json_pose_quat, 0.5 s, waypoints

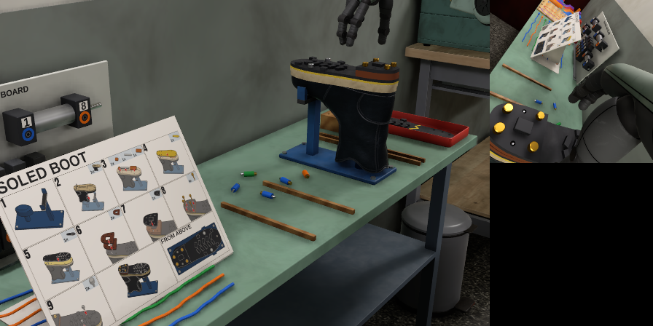R 575 418 1129, -2 12 -99, -65 75 11, 105, tips 20 -6 149, 31 118 150, 9 119 150, -14 48 79. Base. Camera -1047 582 1453, 92 8 -38, 8 -100 0
{"arm": {"position": [0.575, 0.418, 1.129], "rotation": [0.012, -0.345, 0.936, 0.061], "gripper": 0.105, "thumb": [0.020, -0.006, 0.149], "index": [0.031, 0.118, 0.150], "middle": [0.009, 0.119, 0.150], "ring": [-0.014, 0.048, 0.079]}, "base": [0.000, 0.000, 0.000]}

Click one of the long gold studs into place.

{"arm": {"position": [0.575, 0.392, 1.131], "rotation": [-0.014, -0.179, 0.977, 0.114]}}
